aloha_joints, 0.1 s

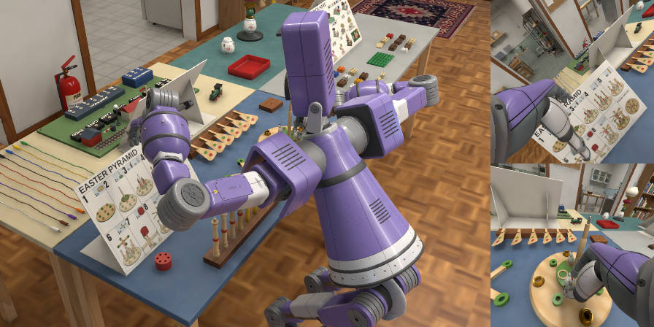R joints 93 97 -78 134 46 -40 85, 444 -304 96, 15 37 -92, 95 -32 3, 10, tips 15 27 124, 16 59 125, 7 45 62, -10 43 56. L joints 54 104 11 119 100 -79 32, 419 353 341, 0 0 -100, -100 0 0, 96, tips 15 12 123, 21 -106 124, 4 -106 125, -13 -107 122. Torso joints 331. Base. Camera -663 1002 1167, 59 -56 -58, -68 -73 0
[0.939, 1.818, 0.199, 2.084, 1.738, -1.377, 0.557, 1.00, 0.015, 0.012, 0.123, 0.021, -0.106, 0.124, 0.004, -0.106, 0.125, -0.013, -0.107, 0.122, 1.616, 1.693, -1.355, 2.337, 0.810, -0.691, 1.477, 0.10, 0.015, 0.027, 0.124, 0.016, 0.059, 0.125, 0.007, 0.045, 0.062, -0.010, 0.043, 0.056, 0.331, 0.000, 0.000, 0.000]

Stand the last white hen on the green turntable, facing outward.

[0.938, 1.820, 0.199, 2.085, 1.737, -1.376, 0.557, 1.00, 0.015, 0.012, 0.123, 0.021, -0.106, 0.124, 0.004, -0.106, 0.125, -0.013, -0.107, 0.122, 1.578, 1.689, -1.317, 2.170, 1.075, -0.550, 1.128, 0.00, 0.016, 0.037, 0.122, 0.017, 0.050, 0.123, 0.007, 0.045, 0.062, -0.010, 0.042, 0.056, 0.331, 0.000, 0.000, 0.000]
